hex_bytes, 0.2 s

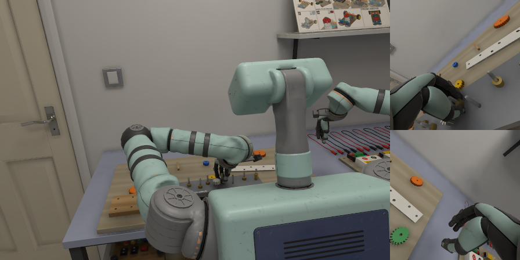R 438 392 874, 0 100 0, 12 0 99, 24, tips 13 21 104, 20 58 105, 6 58 105. L 68 492 794, -4 100 9, 41 10 -91, 10, tips 11 -29 104, 20 -51 106, 5 -52 105. Base. Camera 1382, -2 36 93, 100 6 0

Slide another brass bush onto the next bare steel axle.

7FE80180B80680B800B2C8008008008008008008008008008017F678E800800800AC580E8687FA80B7977F380079A7F6800800800
